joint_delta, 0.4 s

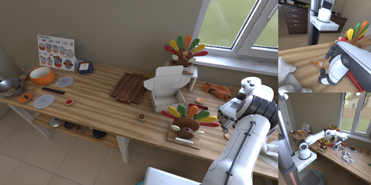R joints 24 64 53 -126 -140 83, 538 -257 868, -30 -18 -94, -67 74 7, 30, tips 23 31 157, 23 102 158, 8 62 106, -14 57 94, -31 56 85. Torso joints 532. Base. Camera 20 177 1600, 66 19 -72, 28 -96 0

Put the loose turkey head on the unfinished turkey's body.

R501491531465541464501t500500500i500500500m500500500l500500500 B500500500
